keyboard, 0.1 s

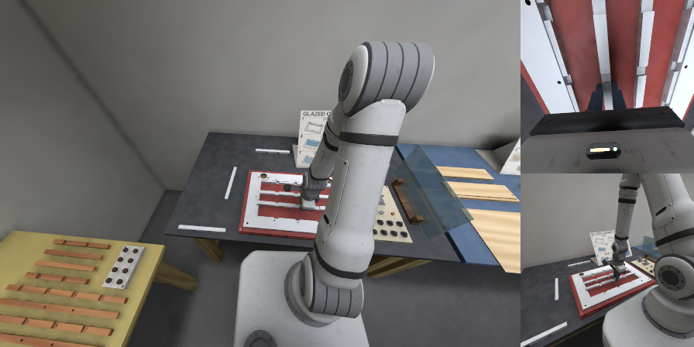R 191 700 380, 1 100 10, 10 -10 99, 15. Base. Camera 738, 0 78 63, 100 0 0

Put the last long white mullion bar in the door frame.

> f1 s1 k1 x15
